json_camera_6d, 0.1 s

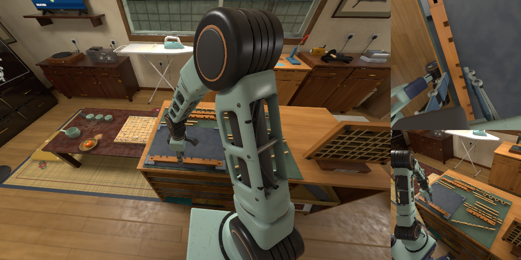R -76 146 709, 0 67 74, 8 -74 67, 42. Base. Head 5 48. Camera 695, 0 -67 -74
{"arm": {"position": [-0.076, 0.146, 0.709], "rotation": [-0.997, -0.062, 0.055, 0.082, -0.735, 0.673], "gripper": 0.042}, "base": [0.000, 0.000, 0.000], "head": [0.087, 0.833]}

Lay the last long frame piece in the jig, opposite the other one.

{"arm": {"position": [-0.076, 0.141, 0.704], "rotation": [-0.997, -0.061, 0.056, 0.083, -0.734, 0.674], "gripper": 0.042}, "base": [0.000, 0.000, 0.000], "head": [0.088, 0.833]}
